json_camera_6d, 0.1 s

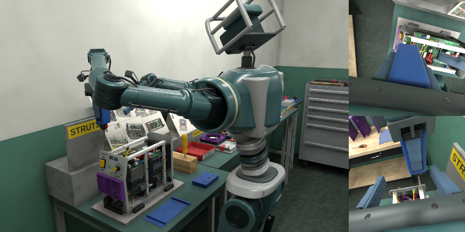R -220 -26 1166, -53 59 -61, -81 -14 57, 84. L -272 -11 1134, 2 97 26, 59 -22 78, 43. Base. Camera 1480, -2 -97 -26
{"right": {"position": [-0.220, -0.026, 1.166], "rotation": [-0.254, -0.792, -0.555, -0.809, -0.141, 0.571], "gripper": 0.084}, "left": {"position": [-0.272, -0.011, 1.134], "rotation": [-0.808, -0.134, 0.574, 0.589, -0.220, 0.778], "gripper": 0.043}, "base": [0.000, 0.000, 0.000]}

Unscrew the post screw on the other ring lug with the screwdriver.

{"right": {"position": [-0.220, -0.026, 1.166], "rotation": [-0.254, -0.793, -0.555, -0.809, -0.141, 0.571], "gripper": 0.084}, "left": {"position": [-0.272, -0.019, 1.132], "rotation": [-0.808, -0.134, 0.573, 0.588, -0.220, 0.778], "gripper": 0.033}, "base": [0.000, 0.000, 0.000]}
